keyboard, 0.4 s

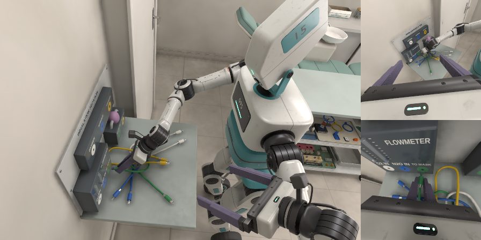R -173 935 541, -62 77 -16, 5 24 97, 16. L 155 554 288, -66 49 57, 69 8 72, 128. Base. Camera 996, 7 74 67, 100 -10 0

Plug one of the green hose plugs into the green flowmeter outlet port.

R> a2 x16
